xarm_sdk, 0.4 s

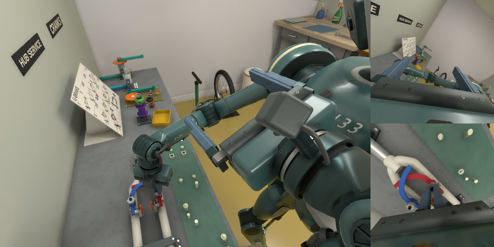R 507 -77 920, 1 -1 -100, -95 31 -1, 8. L 338 69 1357, 38 -92 -7, -85 -37 38, 110. Base. Camera 403 309 1518, -1 -77 -63, -100 6 -5
right.set_servo_cartesian([507.3, -77.1, 920.5, -179.2, -0.3, -108.1])
right.set_gripper_position(63)
left.set_servo_cartesian([338.5, 69.2, 1357.4, 100.4, -67.1, 12.5])
left.set_gripper_position(850)
base.move(0.0, 0.0, 0.0)

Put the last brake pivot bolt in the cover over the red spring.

right.set_gripper_position(179)
left.set_servo_cartesian([338.2, 69.2, 1357.4, 100.4, -67.1, 12.6])
base.move(-0.1, 0.0, 0.0)
